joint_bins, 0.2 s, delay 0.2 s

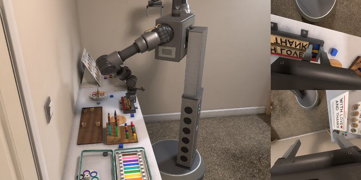R joints 168 45 -130 125 -84 52 -149, 343 -352 1389, 0 0 -100, 84 54 0, 110. L joints 63 40 -123 122 -54 -44 -162, 263 269 819, 0 0 -100, -55 84 1, 25. Torso joints 877. Base. Camera -449 1698 1706, 39 -82 -42, -90 -43 -1

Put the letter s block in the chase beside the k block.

128 127 128 128 128 128 128 255 134 134 131 124 128 137 189 76 127 128 128 128
